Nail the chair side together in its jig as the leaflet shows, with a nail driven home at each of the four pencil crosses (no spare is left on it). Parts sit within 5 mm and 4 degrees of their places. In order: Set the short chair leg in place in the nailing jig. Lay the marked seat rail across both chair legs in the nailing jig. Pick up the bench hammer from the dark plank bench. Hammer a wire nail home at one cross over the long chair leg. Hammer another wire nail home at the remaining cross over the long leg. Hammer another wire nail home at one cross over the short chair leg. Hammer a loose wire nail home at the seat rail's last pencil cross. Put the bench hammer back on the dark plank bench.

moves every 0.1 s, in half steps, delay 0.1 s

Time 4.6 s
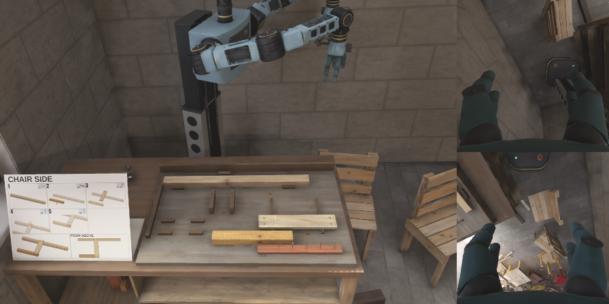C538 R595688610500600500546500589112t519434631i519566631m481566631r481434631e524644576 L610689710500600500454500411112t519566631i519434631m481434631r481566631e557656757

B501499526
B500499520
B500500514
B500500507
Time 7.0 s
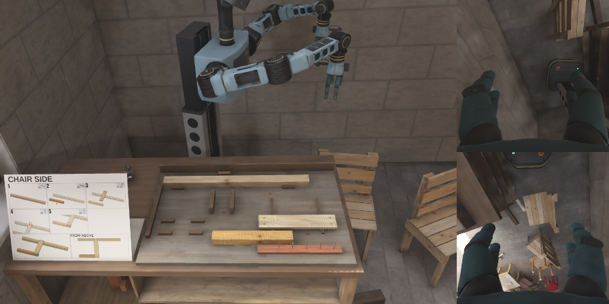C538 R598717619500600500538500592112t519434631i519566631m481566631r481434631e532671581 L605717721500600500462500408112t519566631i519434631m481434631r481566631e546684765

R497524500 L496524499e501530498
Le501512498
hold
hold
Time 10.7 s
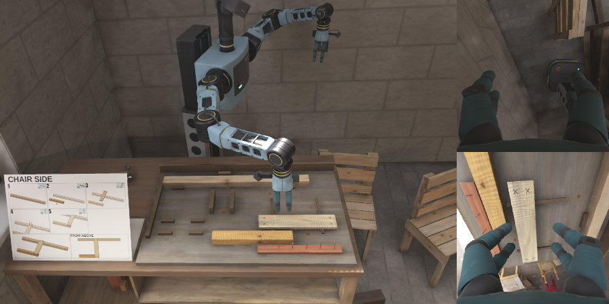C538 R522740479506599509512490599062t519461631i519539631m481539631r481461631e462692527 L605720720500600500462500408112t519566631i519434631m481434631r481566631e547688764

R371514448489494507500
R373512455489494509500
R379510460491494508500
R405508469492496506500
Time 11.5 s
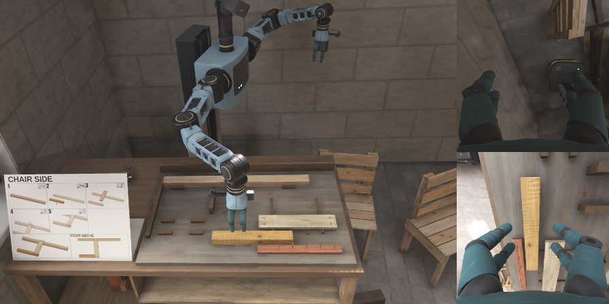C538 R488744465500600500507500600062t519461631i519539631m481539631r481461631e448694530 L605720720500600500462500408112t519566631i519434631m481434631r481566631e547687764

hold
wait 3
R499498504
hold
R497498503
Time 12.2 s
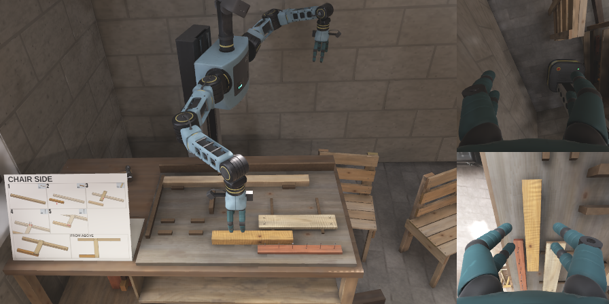C538 R488744465500600500507501600062t519461631i519539631m481539631r481461631e447694530 L605720720500600500462500408112t519566631i519434631m481434631r481566631e547687764

hold
hold
R502506501
R506518500
R513540498501500498500
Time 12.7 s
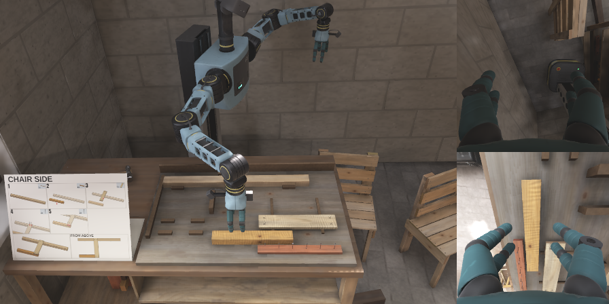C538 R488744465500600500507501600062t519461631i519539631m481539631r481461631e447694530 L605720720500600500462500408112t519566631i519434631m481434631r481566631e547687764

R517558496
R514566496
R507564498500500497500
R503554500
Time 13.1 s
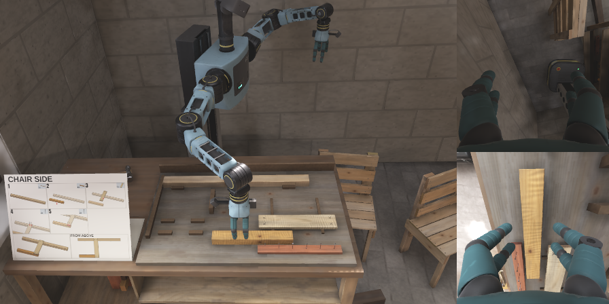C538 R490753464500600500507500600062t519461631i519539631m481539631r481461631e450695529 L605720720500600500462500408112t519566631i519434631m481434631r481566631e547687764

R499540502
R499526502
R499514502
R499506502
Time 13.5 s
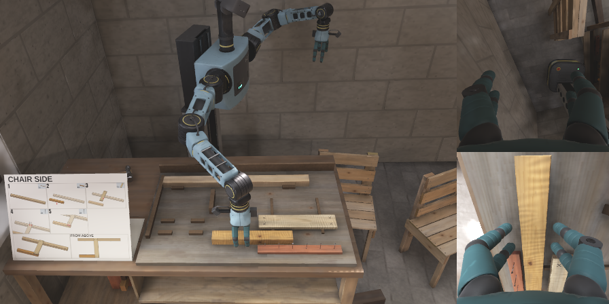C538 R491762464501600500507500600062t519461631i519539631m481539631r481461631e451696529 L605720720500600500462500408112t519566631i519434631m481434631r481566631e547687764

hold
hold
hold
Rt500505500i500495500m500495500r500505500
hold
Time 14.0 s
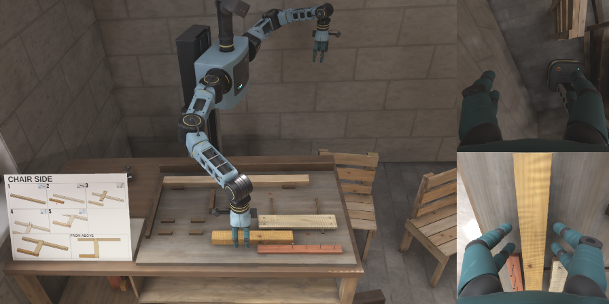C538 R491763464501600500507500600062t519461631i519539631m481539631r481461631e451696529 L605720720500600500462500408112t519566631i519434631m481434631r481566631e547687764

Rt500505500i500495500m500495500r500505500
Rt500505500i500495500m500495500r500505500
Rt500505500i500495500m500495500r500505500
Rt500505500i500495500m500495500r500505500
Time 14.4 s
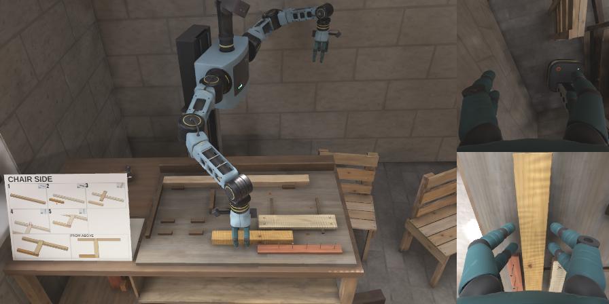C538 R491763464501600500507500600051t519466631i519534631m481534631r481466631e451696529 L605720720500600500462500408112t519566631i519434631m481434631r481566631e547687764

Rt500505500i500495500m500495500r500505500
Rt500505500i500495500m500495500r500505500
Rt500505500i500495500m500495500r500505500
Rt500505500i500495500m500495500r500505500
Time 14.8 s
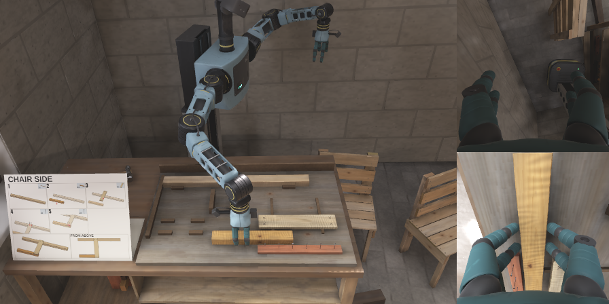C538 R491763464501600500507500600040t519472631i519528631m481528631r481472631e451696529 L605720720500600500462500408112t519566631i519434631m481434631r481566631e547687764

Rt500501500i500499500m500499500r500501500
Rt500511496i500483495m500483495r500516495
Rt500521492i500468487m500468487r500531487
Rt500528488i500459479m500459479r500540479
Rr500539480
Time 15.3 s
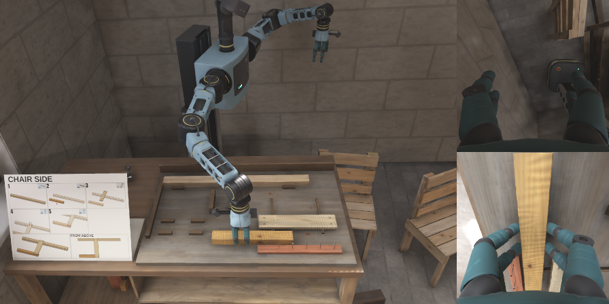C538 R491763464501600500507500600034t519476631i519526631m481526631r481475631e451696529 L605720720500600500462500408112t519566631i519434631m481434631r481566631e547687764

Rt500526489
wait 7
R500496503
R499486502
R499470502
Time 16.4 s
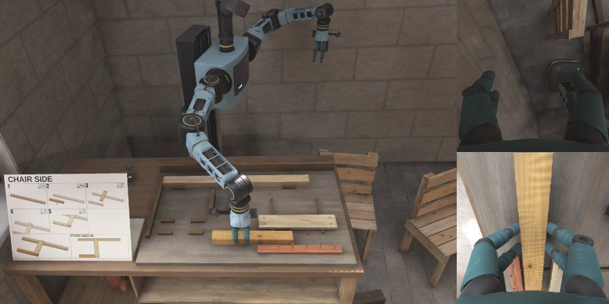C538 R491762464501600500507500600033t519476630i519526631m481525631r481476630e451696529 L605720720500600500462500408112t519566631i519434631m481434631r481566631e547687764

R499448502
R500426503
R499422502
R499436502
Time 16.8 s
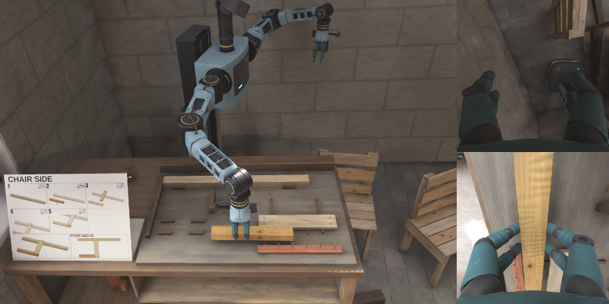C538 R491753464501600500507500600033t519476630i519526631m481525631r481476630e450695529 L605720720500600500462500408112t519566631i519434631m481434631r481566631e547687764

R500458503
hold
hold
hold
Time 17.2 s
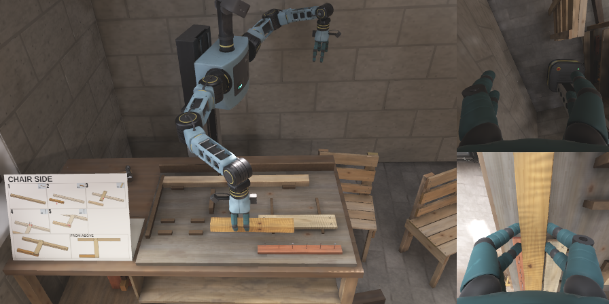C538 R491746464501600500507500600033t519476630i519526631m481525631r481476630e450694529 L605720720500600500462500408112t519566631i519434631m481434631r481566631e547687764

R484500507
R466502513
R434504522
R406506533
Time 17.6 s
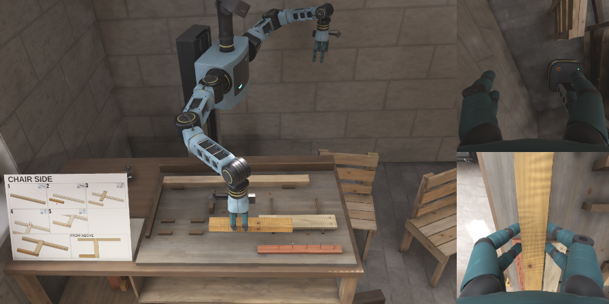C538 R488747465501600500507500600033t519476630i519526631m481525631r481476630e445694531 L605720720500600500462500408112t519566631i519434631m481434631r481566631e547687764

R385510542
R377512545e402502553
R374512545e409504557
R374512545e417504563
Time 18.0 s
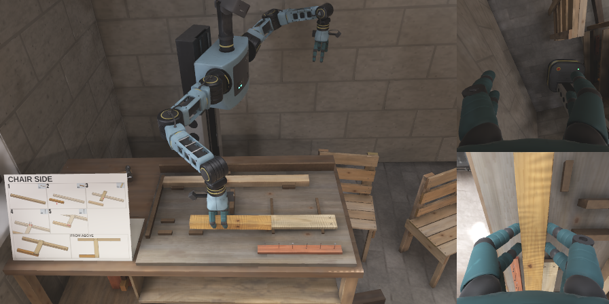C538 R470749471501600500507500600033t519476630i519526631m481525631r481476630e431694537 L605720720500600500462500408112t519566631i519434631m481434631r481566631e547687764

R373514544502498501500e425502563
R380516542e437502562
R399522535e451504551
R424528527e469510539
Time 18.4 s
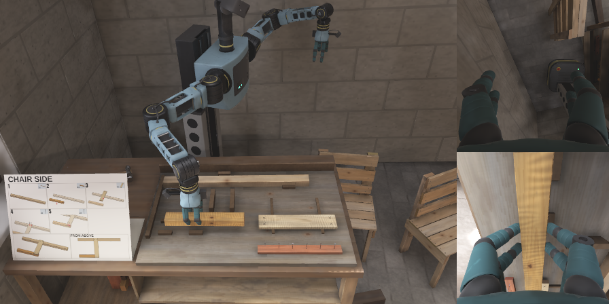C538 R446752479501600500506500600033t519476630i519526631m481525631r481476630e415695551 L605720720500600500462500408112t519566631i519434631m481434631r481566631e547687764

R457528516e482508524
R481522507
R495514503
hold
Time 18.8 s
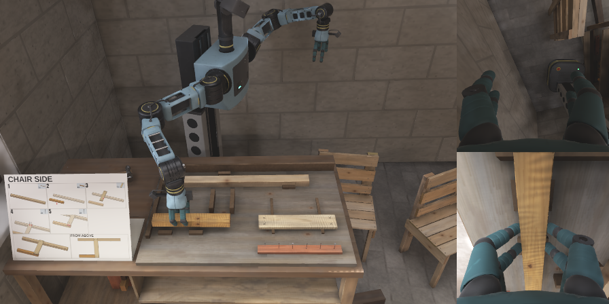C538 R438757482501600500506500600033t519476630i519526631m481525631r481476630e413696554 L605720720500600500462500408112t519566631i519434631m481434631r481566631e547687764

hold
Rt500525490i500459478m500460478
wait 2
R499498502500500497500
R499502502
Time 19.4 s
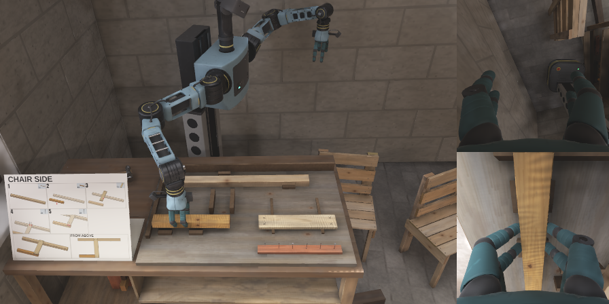C538 R438758482501600500506500600033t519476630i519526631m481525631r481476630e413696554 L605720720500600500462500408112t519566631i519434631m481434631r481566631e547687764

R500508500498500496500
R500512500
R499516502
R497516500
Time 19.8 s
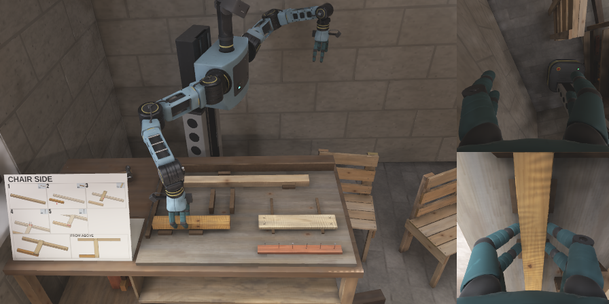C538 R438760482502600500506500600033t519476630i519526631m481525631r481476630e413696554 L605720720500600500462500408112t519566631i519434631m481434631r481566631e547687764

R493514502
R490508502
R490502502
R493500502
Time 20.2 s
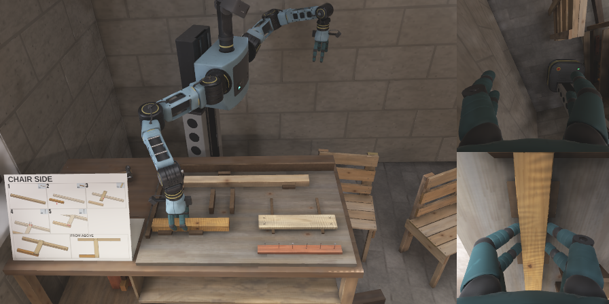C538 R437762482502600500506500600033t519476630i519526631m481525631r481476630e413697554 L605720720500600500462500408112t519566631i519434631m481434631r481566631e547687764

hold
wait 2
Rt500513496i500478492m500478492r500521493
Rt500499500i500499500m500499500r500499500
Rt500498500i500502500m500502500r500498500
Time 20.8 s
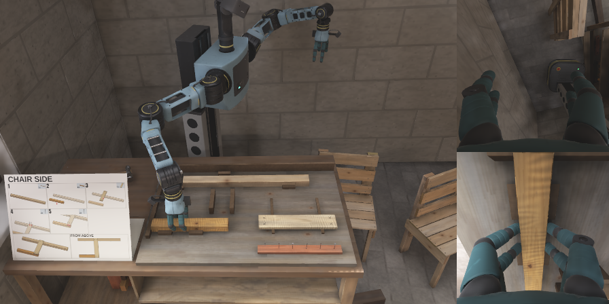C538 R437762482502600500506500600034t519476630i519526631m481526631r481476631e413697554 L605720720500600500462500408112t519566631i519434631m481434631r481566631e547687764

Rt500496500i500504500m500504500r500496500
Rt500490500i500510500m500510500r500490500
Rt500477500i500523499m500522499r500477499
Rt500481500i500519500m500519500r500481500
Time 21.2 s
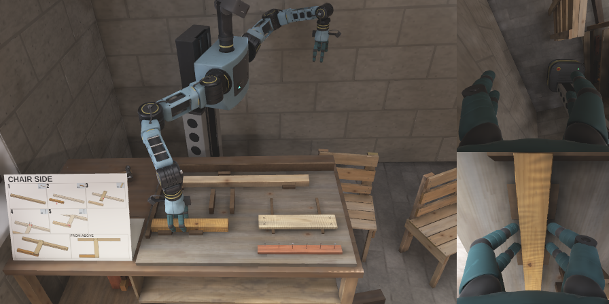C538 R437762482503600500506500600048t519468631i519532631m481532631r481469631e413697554 L605720720500600500462500408112t519566631i519434631m481434631r481566631e547687764

Rt500488500i500512500m500513500
Rm500505500
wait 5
R499494502
R499488502
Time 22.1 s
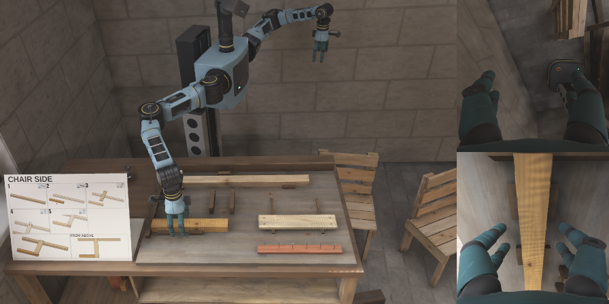C538 R437762482503600500506500600080t519452631i519548631m481548631r481452631e413697554 L605720720500600500462500408112t519566631i519434631m481434631r481566631e547687764

R499470502
R500448500
R513432498
R534430495503500500500e513490482
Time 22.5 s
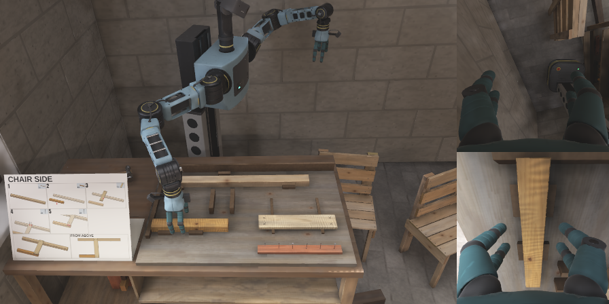C538 R437756482503600499506500600080t519452631i519548631m481548631r481452631e413694555 L605720720500600500462500408112t519566631i519434631m481434631r481566631e547687764

R566442488506500500500e530494465
R596462480507500498500e546500447
R620478476506500500500
R634488478506500500500
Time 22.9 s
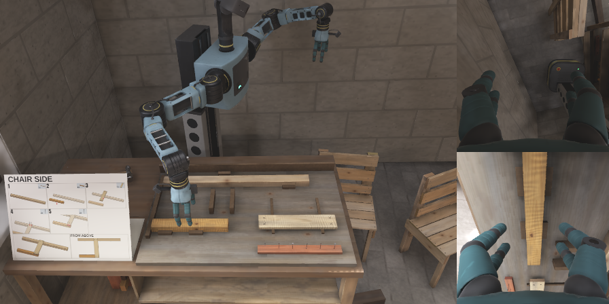C538 R447747480503600502506498600080t519452631i519548631m481548631r481452631e417694549 L605720720500600500462500408112t519566631i519434631m481434631r481566631e547687764

R638490484504500501500
R638490489
R639490495502500501500
R638490499
